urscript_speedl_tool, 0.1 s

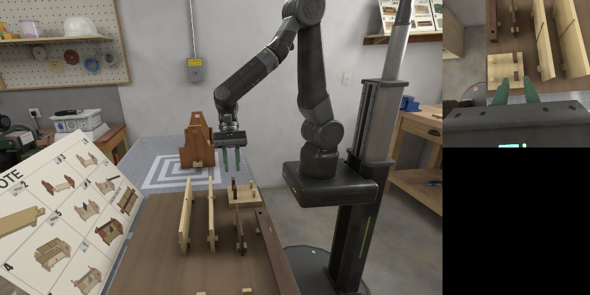R 19 350 674, 3 83 -56, -100 0 -5, 27. Base. Camera 453, -2 38 93, 100 5 0

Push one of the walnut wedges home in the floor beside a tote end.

speedl(in_tool([-0.011, 0.000, 0.080, 0.00, 0.00, 0.00]), a=5)
rq_move(193)
set_base([0.000, 0.000, 0.00])
